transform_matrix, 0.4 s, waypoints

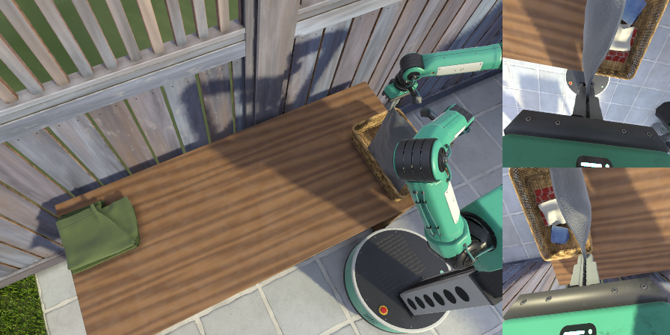R 597 45 1201, -5 1 -100, 6 100 1, 3. L 372 57 1204, -4 0 -100, -5 -100 0, 3. Base. Camera 156 912 2326, 38 -21 -90, -48 -88 1
right matrix: -0.997 0.058 -0.049 0.597 0.058 0.998 0.009 0.045 0.049 0.006 -0.999 1.201; gripper: 0.003
left matrix: 0.998 -0.052 -0.036 0.372 -0.052 -0.999 0.001 0.057 -0.036 0.001 -0.999 1.204; gripper: 0.003
base: 0.000 0.000 0.000

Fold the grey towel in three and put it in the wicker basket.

right matrix: -0.997 0.050 -0.050 0.596 0.048 0.998 0.045 0.026 0.052 0.043 -0.998 1.188; gripper: 0.000
left matrix: 0.998 -0.047 -0.038 0.371 -0.046 -0.998 0.034 0.038 -0.039 -0.032 -0.999 1.191; gripper: 0.001
